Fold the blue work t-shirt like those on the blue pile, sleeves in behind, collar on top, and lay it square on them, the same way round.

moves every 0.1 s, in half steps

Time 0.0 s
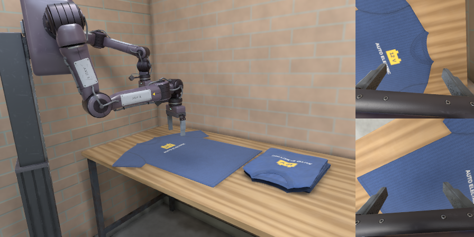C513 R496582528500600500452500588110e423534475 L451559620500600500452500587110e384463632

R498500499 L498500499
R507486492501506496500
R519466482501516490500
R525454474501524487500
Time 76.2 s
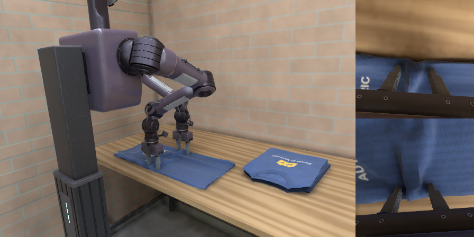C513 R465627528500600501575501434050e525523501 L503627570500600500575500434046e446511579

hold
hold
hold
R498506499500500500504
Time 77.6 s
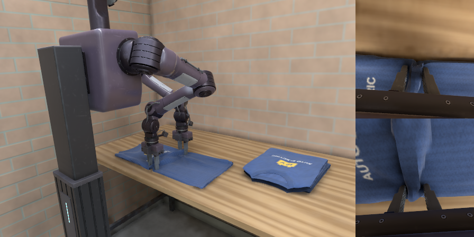C513 R465627528499600501575501434034e526523501 L503626571500600500575500434025e445511579

R498506499498500499490
R498506499 L496508499
hold
hold
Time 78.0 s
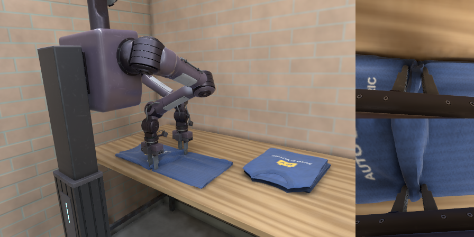C513 R465627529500600500575500434025e525523501 L503626571500600500575499434025e445511579

R500506497500502500491 L496508499502500501490
L496508499502500501490
R500506497499500502500
hold
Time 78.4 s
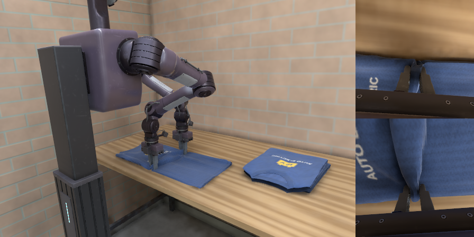C513 R465627529500600500575500434017e525524501 L503626571500600500575500434017e446511579

R500506497500500500491 L496508499500500500492
hold
hold
hold
R500506497499500502495 L496508499499500502495
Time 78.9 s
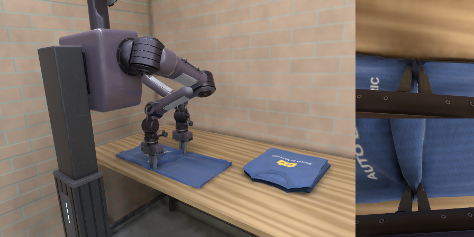C513 R465627528500600501575501434009e525524501 L503626571500600501575500434011e445511579

R500506497499500502495
L498508499
hold
hold
hold
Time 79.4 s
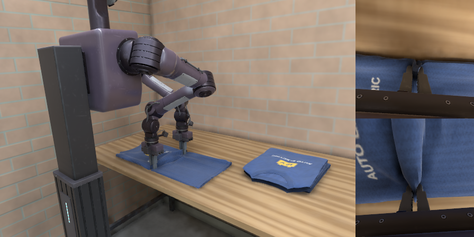C513 R465627529499600501575501434007e526523501 L503626571500600500575500433008e446511579

hold
hold
R501492496498500499500 L496496499
R501478496 L496482499
R500468500 L497470500501498498500
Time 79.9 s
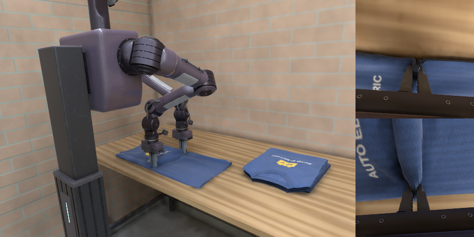C513 R466624528500600500575500434007e526522501 L503624571500600500575500434008e445509580

R498462499 L498462499
R497460497 L500458500
R498458496 L500458500
R501456498e505474507 L498456499
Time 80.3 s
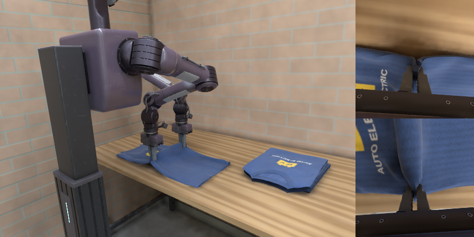C513 R465614528500600500575500434007e528518501 L503615571501600500575500434008e443504583

R498454499e503458515 L498452499
R498450499e503444518 L498450499
R498448499e500438518 L498448499
R498448499e497440516 L498446499
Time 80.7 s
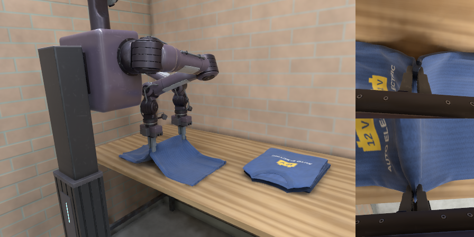C513 R465603528500600500575500434007e529507505 L503603571500600500575500434008e441497586

R498446499e497434513 L498444499
R498444499e498434509 L500444497
R497444497e500448506 L498444499e492460503
R497442497e503450497 L498442499
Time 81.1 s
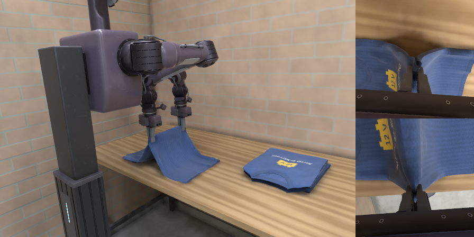C513 R465590528500600500575500434007e529494506 L503591571501600500575500434008e439489587

R500440497e498438496 L498440499
R498442499e497442495 L498440499
R498442499e494444492 L498442499
R498440499e492434488 L500440500
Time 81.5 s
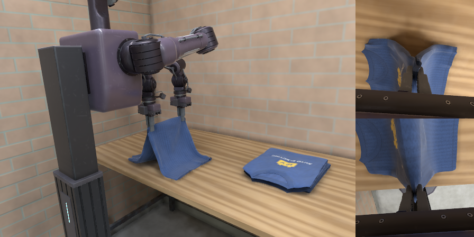C513 R465577528500600500575500434007e528480505 L503577571501600500575500434008e437480588

R498442499e495440485 L498442499
R498442499e493440481 L498442496
R500442497e491440479 L498442499e491466492
R498444496 L497442497e494458489
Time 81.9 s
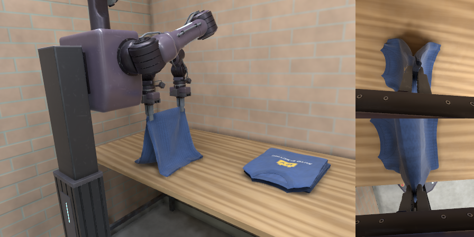C513 R465564528500600500575500434007e527466501 L503564571500600500575500434008e434473587

R497446497 L497444497e492456488
R498446499 L500446497e492456485
R498448499e493460478 L498448499e492454482
R497450497e487450473 L497450497e492462485
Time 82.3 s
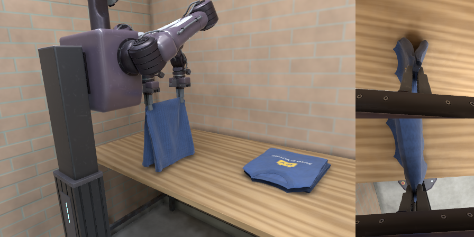C513 R465552528500600500575500434007e527459496 L503552571500600500575500434008e432463584

R497452497e490458472 L497452497e492470488
R497454497 L497454497e493468483
R498458499 L498456499e493464481
R498460499 L498460499e494470482
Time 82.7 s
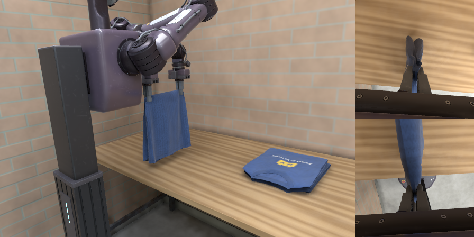C513 R465542528500600500575500434007e525451490 L502542571500600500575500434008e430455581

R498462499 L498462499
R497466497e489474480 L497464497
R497472497e484466476 L497470497e496480486
R500484497e490478484 L498482499e498484487
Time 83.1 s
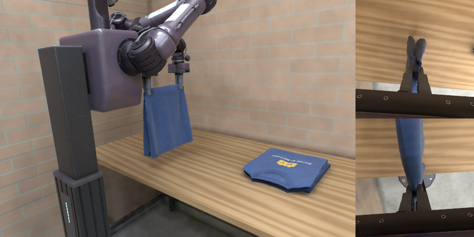C513 R465535527500600500575500434007e524446485 L502535571500600500575500434008e429451578

hold
hold
L498502499
hold
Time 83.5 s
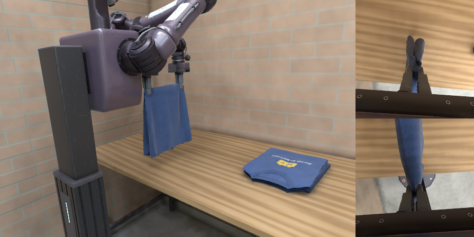C513 R465535528500600500575500434007e523445484 L502535571500600500575500434008e428450577

R497500497
R496500499
R496500499
hold
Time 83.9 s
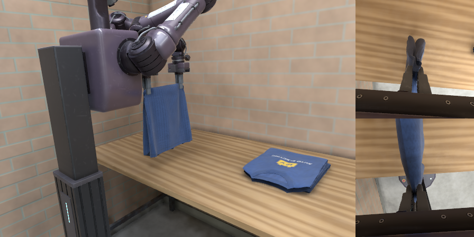C513 R465535528500600500575500434007e523445485 L502535570500600500575500434008e428450577

hold
hold
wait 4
R501500493500494500500 L490498499499494502500
R505500485501488498500 L483496501500488503500
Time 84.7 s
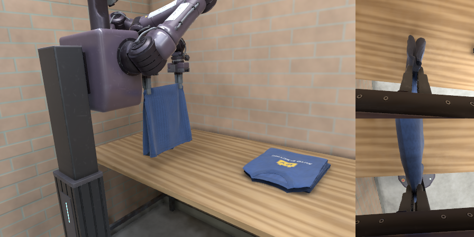C513 R465535527500600500577500436007e524445484 L501535571500600500577500437008e428450578

R506500481503484500500 L482496503502484501500e489490498
R506498481502482501500 L479498503502482501500e487484494
R509498481500480503500 L475498502500480503500e486490498
R510498479500478503500 L475498502500478503500
